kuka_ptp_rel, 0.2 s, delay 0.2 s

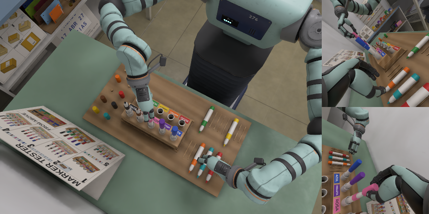R joints 84 53 -44 98 102 -88 44, 580 -90 235, 5 4 -100, 74 67 6, 13, tips 13 26 104, 18 52 105, 3 51 105. L joints 70 49 -41 70 136 -89 -34, 597 157 113, 1 -17 -98, -5 98 -17, 27, tips 12 -19 105, 17 -59 105, 3 -59 105. Torso joints 188. Base. Camera 747 77 922, -28 -20 -94, -54 84 -2

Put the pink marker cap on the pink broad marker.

R: PTP_REL {A1 -1.66, A2 -0.14, A3 -0.23, A4 0.70, A5 -1.76, A6 1.31, A7 -0.39}
R: GRIP(0.6)
L: PTP_REL {A1 -0.01, A2 0.03, A3 0.00, A4 0.08, A5 -0.02, A6 0.03, A7 0.04}
L: GRIP(26.5)
